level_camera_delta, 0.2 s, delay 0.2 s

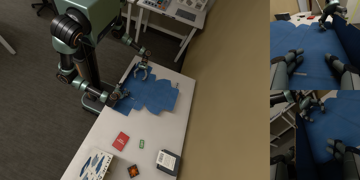R 39 915 533, 38 54 75, 67 40 -62, 64, tips 0 -43 145, 12 40 146, -12 37 145. L 168 933 662, -25 44 -86, -93 13 34, 56, tips 0 35 145, 12 -38 146, -12 -39 147. Base. Camera 1753, 12 86 49, 99 -14 0

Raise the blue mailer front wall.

R496508502501500503495t500510500i500499500m500508503 L533463526505493510494t500501500i500505500m500509499 B500500500
